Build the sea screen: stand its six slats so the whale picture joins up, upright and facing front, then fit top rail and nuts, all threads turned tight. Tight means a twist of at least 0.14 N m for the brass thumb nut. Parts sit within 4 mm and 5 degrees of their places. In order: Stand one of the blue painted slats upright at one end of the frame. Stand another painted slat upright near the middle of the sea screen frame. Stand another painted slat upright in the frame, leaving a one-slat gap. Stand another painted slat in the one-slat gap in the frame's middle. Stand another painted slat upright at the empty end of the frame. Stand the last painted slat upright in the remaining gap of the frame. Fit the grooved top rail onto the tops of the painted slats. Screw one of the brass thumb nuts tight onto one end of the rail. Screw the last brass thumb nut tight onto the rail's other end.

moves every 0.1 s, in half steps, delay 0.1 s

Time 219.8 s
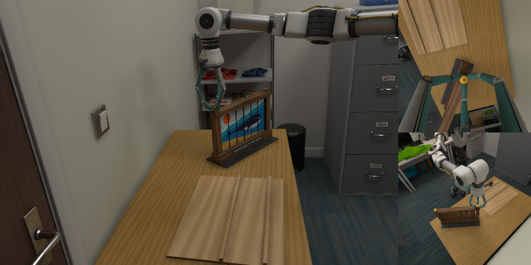C522 R508588531500600500439500579016t500485699i512506699m488506699e597525519

R503496497
hold
Rt500514495i484490493
hold
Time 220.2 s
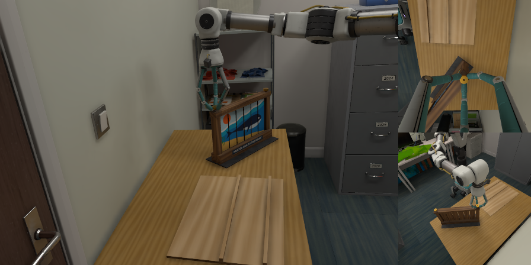C522 R508588531500600500424500564016t500485699i512506699m488506699e597525519

hold
R503500497
R503502497
R503506499
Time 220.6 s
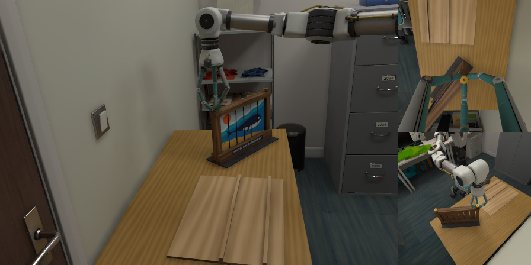C522 R508588531500600500423500564016t500485699i512507699m488506699e597525519

R503506499500508500500
R503504499500544500500
R504500500499586502500
R504500500500618500500
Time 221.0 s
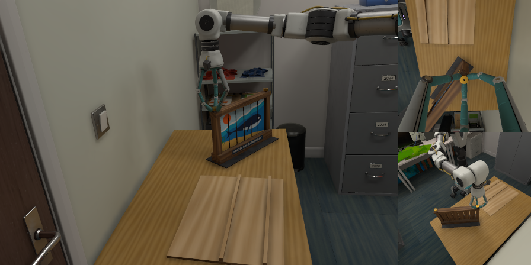C522 R508590531501600500428501569016t500485699i512507699m488506699e597526519

R504500500500634500500
R504500500500640500500
R504498500500644500500
R507498498500644500500
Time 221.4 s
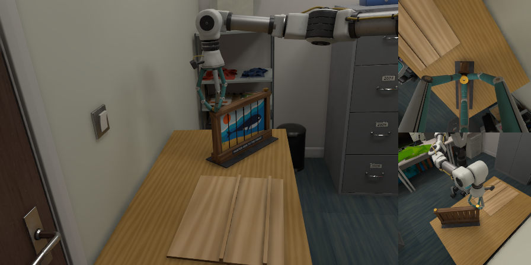C522 R508590531500600500487500599016t500485699i512507699m488506699e597526519

R507498498500646500500
R507498498500644500500
R505498498500644500500
R506498496500644500500i486489494m514488494
